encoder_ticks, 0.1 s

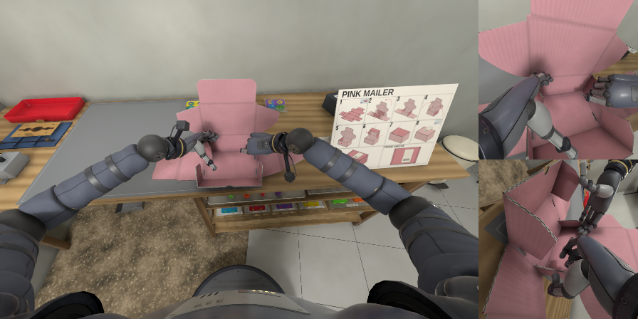R joints 41 37 -53 106 51 -51 -46, 567 -79 63, 60 -3 -80, 5 100 0, 20, tips 17 22 107, 17 71 108, 6 44 74, -10 41 66, -21 39 59. L joints 43 46 -57 111 52 -44 76, 532 64 99, -6 -73 -68, -99 -2 10, 96, tips 15 31 112, 21 -124 112, 4 -125 114, -10 -127 108, -31 -122 87. Torso joints 635. Base. Head -2 52. Camera 122 -2 579, 62 -2 -79, -3 -100 0
2519,2469,1442,3251,2623,1465,1524,20,17,22,107,17,71,108,6,44,74,-10,41,66,-21,39,59,2535,2576,1401,3307,2637,1546,2911,96,15,31,112,21,-124,112,4,-125,114,-10,-127,108,-31,-122,87,635,0,0,2048,2029,2640

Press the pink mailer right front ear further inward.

2502,2497,1455,3321,2581,1454,1565,21,17,22,107,17,72,108,6,43,73,-10,41,65,-21,39,60,2538,2571,1390,3280,2691,1556,2883,96,15,31,112,21,-124,112,4,-125,113,-32,-114,113,-20,-126,79,634,0,0,2048,2029,2640
